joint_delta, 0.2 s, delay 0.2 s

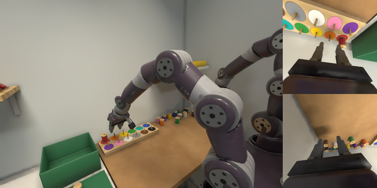R joints 17 -10 5 131 10 34 -26, 361 -259 935, 35 -1 -94, -1 100 -1, 44. L joints 15 12 24 91 15 19 -23, 564 301 899, 56 6 -83, -9 100 1, 41. Torso joints 538. Base. Camera -58 519 1246, 81 -52 -25, -55 -83 -7

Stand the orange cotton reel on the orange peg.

R500500500500501500499500 L391469495560324469748500 B500500500
